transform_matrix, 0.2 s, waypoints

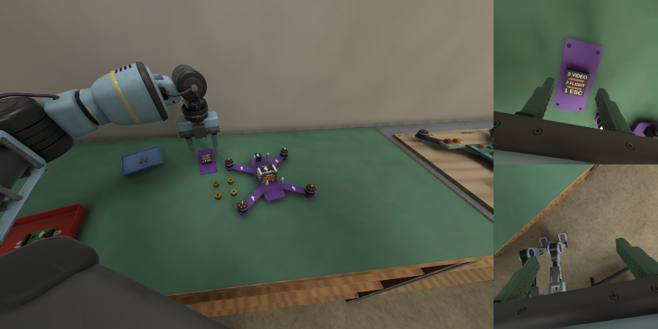R 366 -339 205, 0 0 -100, 0 -100 0, 110. L 572 295 43, -1 -1 -100, 58 -82 0, 60. Base. Head 19 44. Camera 217 27 383, 68 24 -69, 33 -95 0
right matrix: 1.000 0.000 0.000 0.366 0.000 -1.000 0.000 -0.339 0.000 0.000 -1.000 0.205; gripper: 0.110
left matrix: 0.816 0.579 -0.006 0.572 0.579 -0.816 -0.009 0.295 -0.010 0.004 -1.000 0.043; gripper: 0.060
base: 0.000 0.000 0.000
head: 0.332 0.761

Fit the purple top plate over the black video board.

left matrix: 0.815 0.579 -0.004 0.572 0.579 -0.815 -0.008 0.294 -0.008 0.004 -1.000 0.036
